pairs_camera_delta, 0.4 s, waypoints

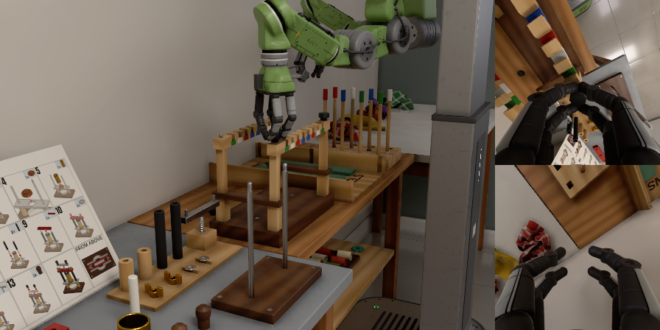R 239 -345 2253, -1 97 24, -90 10 -43, 33, tips 18 -25 146, 18 25 147, -18 24 146, -18 -25 147. L 60 -70 1314, 1 96 26, 51 22 -83, 0, tips 19 7 145, 18 -6 145, -18 -5 145, -18 7 145. Base. Camera 1301, -2 -96 -26

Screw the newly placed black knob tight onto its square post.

R: position x=+0 y=-1 z=+0 rotation rx=+0.1 ry=-0.1 rz=-0.1 grip=-1 thumb thumb_x=+0 thumb_y=-1 thumb_z=+0 index index_x=+0 index_y=+0 index_z=+0 middle middle_x=+0 middle_y=-1 middle_z=+1 ring ring_x=+0 ring_y=+1 ring_z=+0 | L: rotation rx=+0.9 ry=+48.3 rz=+13.2 thumb thumb_x=-1 thumb_y=-3 thumb_z=-1 index index_x=+0 index_y=+4 index_z=-2 middle middle_x=+0 middle_y=+3 middle_z=-2 ring ring_x=+0 ring_y=-6 ring_z=-2 | base forward=+0 left=+0 turn_left=+0.0
